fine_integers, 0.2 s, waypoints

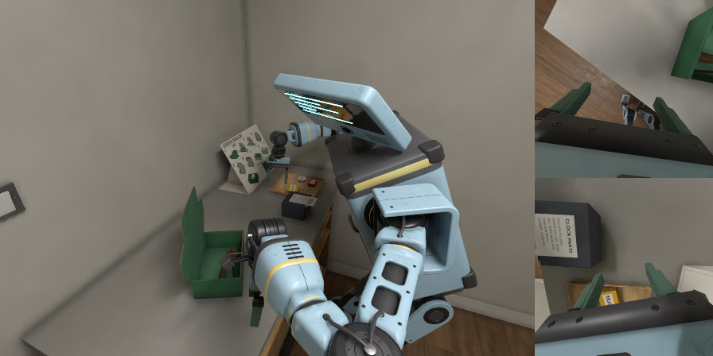R 377 -458 118, 2 17 -99, 100 -6 1, 72. L 392 290 157, 16 2 -99, 10 -99 0, 110. Base. Camera 304 798 754, 9 -89 -44, -100 -9 -2
37696,-45817,11838,-22022,-20774,-2058,7221,39157,28979,15741,-31184,-1612,-2574,10976,0,0,0

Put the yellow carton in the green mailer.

34592,-50022,11955,-22043,-20543,-2112,7221,39154,28971,15750,-31175,-1612,-2572,10976,3,10,4
